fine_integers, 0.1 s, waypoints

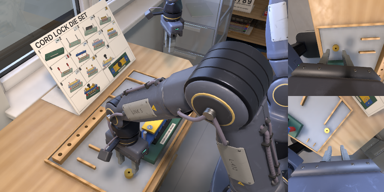R 498 -306 161, 0 0 -100, 70 -71 0, 28. L 400 185 72, 0 0 -100, 99 -15 0, 41. Base. Camera 147 561 740, 35 -65 -67, -88 -47 0
49773,-30636,16124,-29036,-11938,22,2796,39983,18500,7173,23791,20478,11,4077,0,0,0

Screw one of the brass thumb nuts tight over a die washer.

49702,-30682,16070,-29042,-11942,11,2796,39937,18484,6189,23760,20517,49,4077,-35,16,1
